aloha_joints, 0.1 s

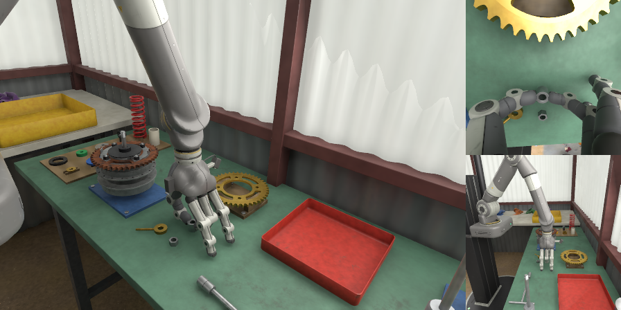R joints 7 34 -1 126 -16 23 79, 479 -84 757, 0 -8 -100, 12 -99 8, 18, tips 0 -23 157, 30 94 176, 0 18 160, -30 94 176. Torso joints 705. Base. Camera 140 -581 1243, 61 66 -44, 75 -66 5
[0.128, 0.595, -0.023, 2.194, -0.288, 0.396, 1.380, 0.12, 0.000, -0.023, 0.157, 0.030, 0.094, 0.176, 0.000, 0.018, 0.160, -0.030, 0.094, 0.176, 0.705, 0.000, 0.000, 0.000]

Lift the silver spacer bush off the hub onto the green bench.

[0.123, 0.601, -0.027, 2.198, -0.285, 0.380, 1.389, 0.02, 0.000, -0.018, 0.155, 0.030, 0.094, 0.176, 0.000, 0.009, 0.155, -0.030, 0.094, 0.176, 0.705, 0.000, 0.000, 0.000]
